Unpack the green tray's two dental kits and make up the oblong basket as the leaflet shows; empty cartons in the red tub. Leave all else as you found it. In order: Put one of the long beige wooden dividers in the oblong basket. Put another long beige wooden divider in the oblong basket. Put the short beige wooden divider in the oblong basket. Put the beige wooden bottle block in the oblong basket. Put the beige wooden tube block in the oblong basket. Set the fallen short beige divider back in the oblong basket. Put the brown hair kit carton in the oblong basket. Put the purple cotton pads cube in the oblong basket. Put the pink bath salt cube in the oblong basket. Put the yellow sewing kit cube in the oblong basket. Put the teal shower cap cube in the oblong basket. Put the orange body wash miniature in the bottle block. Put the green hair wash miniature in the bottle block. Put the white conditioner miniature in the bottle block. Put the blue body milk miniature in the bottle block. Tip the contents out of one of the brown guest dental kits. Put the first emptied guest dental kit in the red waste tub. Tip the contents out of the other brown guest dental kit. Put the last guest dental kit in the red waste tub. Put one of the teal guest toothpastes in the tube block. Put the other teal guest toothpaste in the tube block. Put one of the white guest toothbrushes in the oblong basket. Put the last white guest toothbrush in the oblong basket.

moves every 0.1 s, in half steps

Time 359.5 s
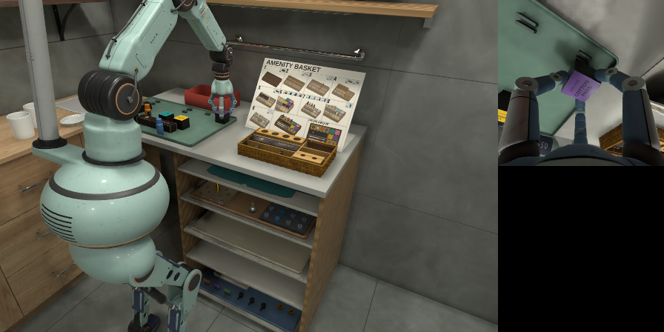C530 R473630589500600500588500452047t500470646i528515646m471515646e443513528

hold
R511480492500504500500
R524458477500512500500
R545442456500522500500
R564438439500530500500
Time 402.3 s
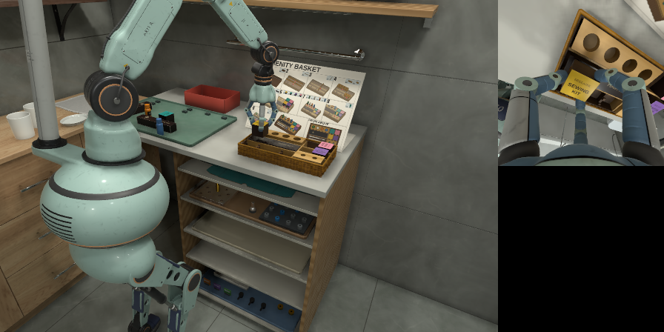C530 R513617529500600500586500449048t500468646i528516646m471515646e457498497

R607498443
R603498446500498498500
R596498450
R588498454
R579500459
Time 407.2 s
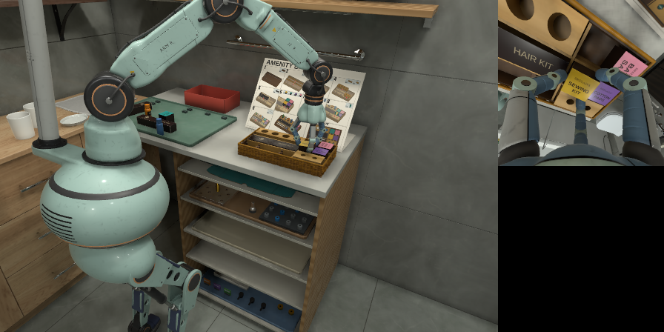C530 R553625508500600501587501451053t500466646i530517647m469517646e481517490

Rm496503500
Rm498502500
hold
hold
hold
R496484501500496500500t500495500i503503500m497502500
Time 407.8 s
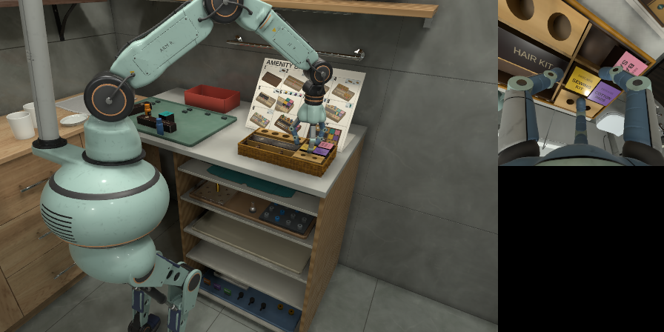C530 R553625508500600501587501451062t500461646i534519647m466520646e481517490

R487470506500488500500
R465470519500466500500i503502500
R438480533500442500500
R419488545500422500500
R408494549500412500500
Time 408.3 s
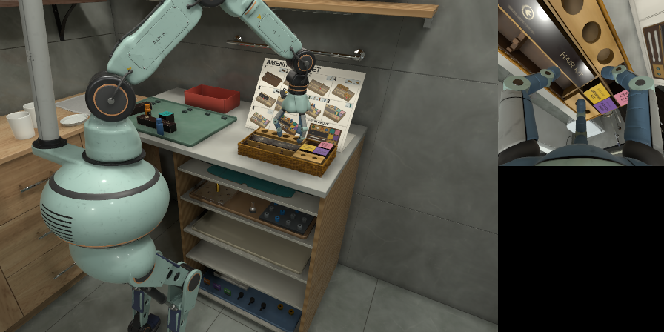C530 R538619516500600501600500500069t500457646i537521647m464521646e472508493

R404496550500408500500m499500500
R404496550500408500500
R401498552500404500500
R401498552500404500500
R401496552500406502500
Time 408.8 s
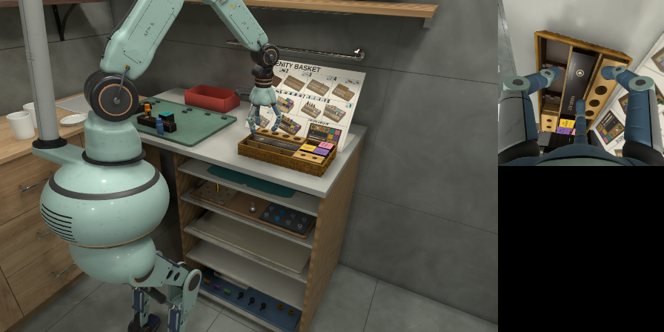C530 R510619530501600501562499578070t500457646i537521647m463521646e456498498

R403496552500406502500
R406498551500408500500
R404498550500408502500
R401498552500406502500
R401498552500406502500
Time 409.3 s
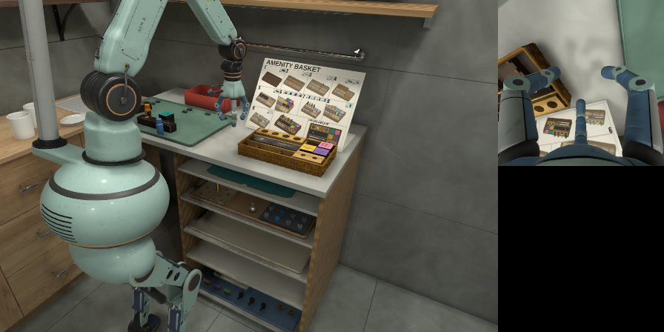C530 R483618545501600500477500597070t500457646i537521647m463521646e443493501

R402498550500406502500
R406496551502406500500
R403498552502406500500
R401498552500406502500
R404498550500408502500
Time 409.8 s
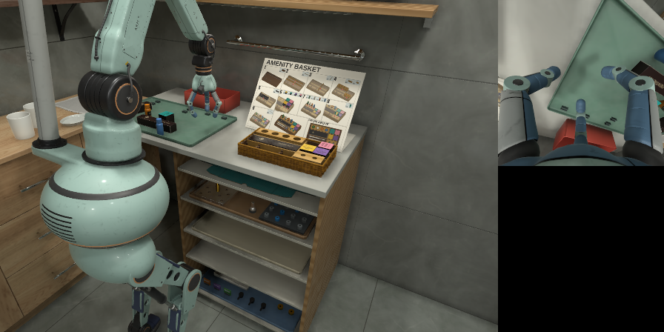C530 R457617559501600500410501543070t500457646i537521647m463521646e432491505

R403498552500406502500
R401496552500404502500
R403496552500406502500
R408498549500410502500
R410500549502414502500
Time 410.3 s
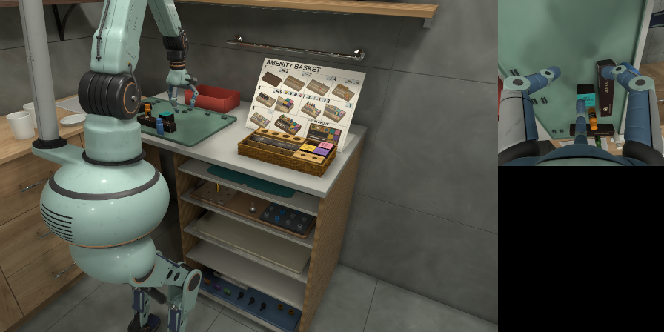C530 R430616573501600500410500457070t500457646i537521647m463521646e423492511

R419500543502424502500
R428498538500430502500
R445498530500444502500
R463500521502462502500
R480500511502482500500
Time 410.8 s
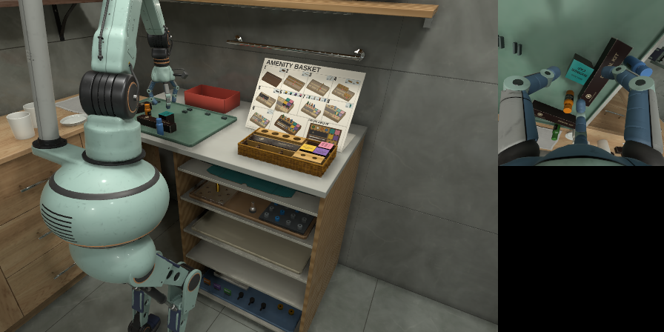C530 R414616581500600500444500417070t500457646i537521647m463521646e417495517

hold
hold
hold
hold
R500518500
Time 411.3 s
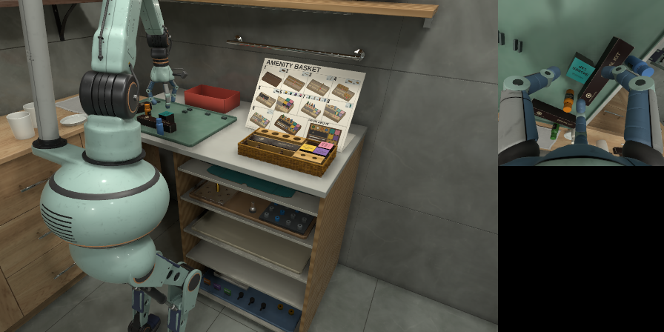C530 R414616581500600500444500417070t500457646i537521647m463521646e417495517

R500536500
R500548500
R500548502500498500500
R500544500
R500532500
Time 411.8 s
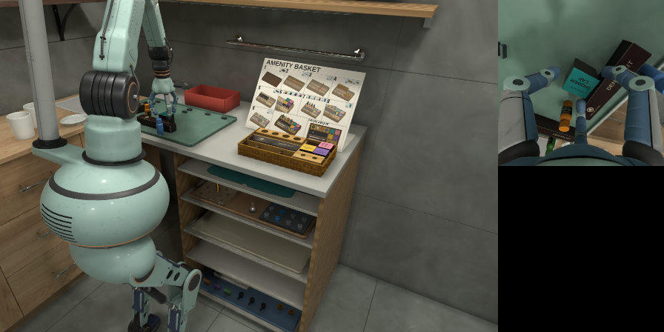C530 R414628582500600500445500417070t500457646i537521647m463521646e417501524

R500516500
hold
hold
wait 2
Rt500511500i490494500m510494500
hold
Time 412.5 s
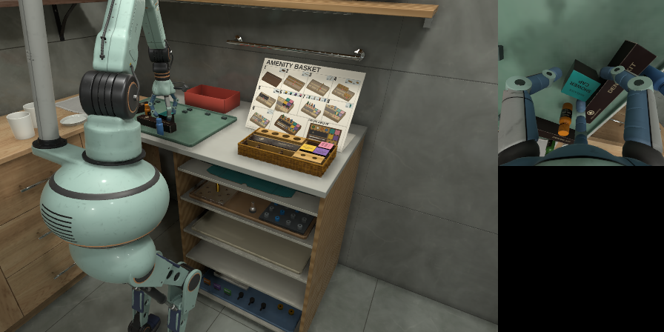C530 R414630581500600500445500417059t500462646i533519647m467519647e417502525

Rt500512500i490494500m510494500
Rt500511500i489494500m510494500
Rt500500499i497499499m503499499
Rt500502498i493497497m507497497
hold
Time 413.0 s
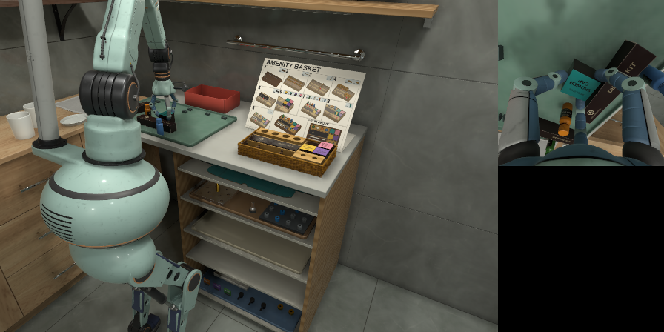C530 R414630581500600500445500417048t500469646i528515647m472515646e417502525

hold
hold
R511484496500504500500
R526470488500508500500
R556470474500516500500
R586478462500526500500
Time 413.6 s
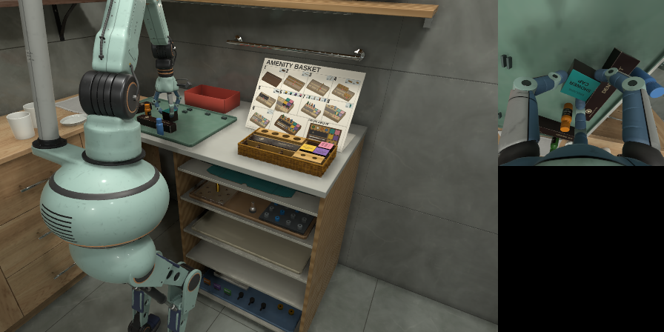C530 R421625579500600500439500421048t500469646i528515646m472515646e420498520

R605482457500532500500
R614486452500534500500
R615488450500532500500
R619486449498534500500
R616486450498534498500m506498498
